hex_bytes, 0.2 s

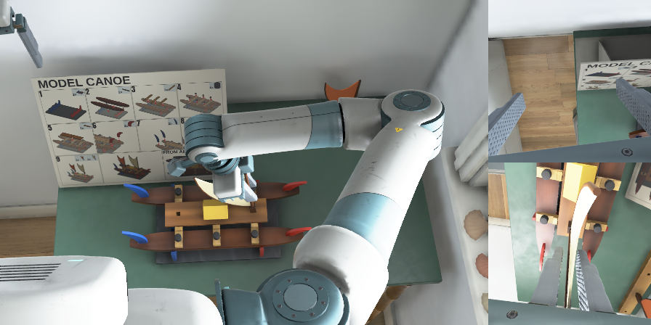R 14 1149 458, 30 95 2, -5 0 100, 20. L -480 1003 671, 0 100 0, 99 0 15, 128. Base. Camera 1362, 0 91 41, 100 0 0

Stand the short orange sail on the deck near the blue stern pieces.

7D2800769800800800D8E800800800800800800000800800800
